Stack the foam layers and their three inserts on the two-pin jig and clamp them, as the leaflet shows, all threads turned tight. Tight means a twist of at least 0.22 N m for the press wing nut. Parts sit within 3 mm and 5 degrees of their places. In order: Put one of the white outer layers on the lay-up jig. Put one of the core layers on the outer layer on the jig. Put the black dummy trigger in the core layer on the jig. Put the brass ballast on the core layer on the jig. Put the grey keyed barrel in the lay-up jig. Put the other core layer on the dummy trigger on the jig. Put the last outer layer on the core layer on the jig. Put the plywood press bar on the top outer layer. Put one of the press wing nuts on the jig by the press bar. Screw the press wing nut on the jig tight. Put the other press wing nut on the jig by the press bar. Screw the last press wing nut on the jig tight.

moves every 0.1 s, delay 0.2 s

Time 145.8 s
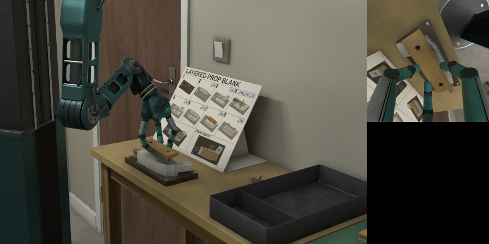C517 R482633637513599509410508543046t500472654i533519653m476514653e432593582

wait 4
R500502501
R501505502499500501500
R501504502
R500502501
R500502500
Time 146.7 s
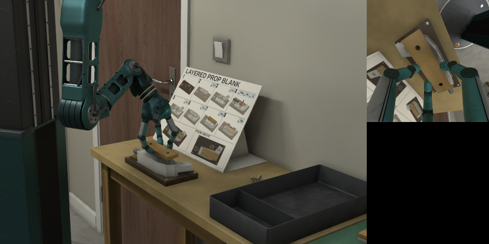C517 R482635638512599508410508543046t500472654i533519653m476514653e432594582

R501501500
R502501501499500502500
R502501502498500503500
R501501501498500503500
R501501501498500502500
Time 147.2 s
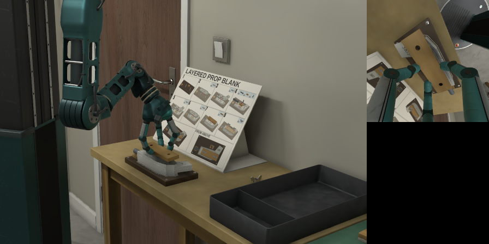C517 R483636638511599507410507543046t500472654i533519653m476514653e432594583

hold
hold
hold
R500502500499500502500
R500503500498500503500
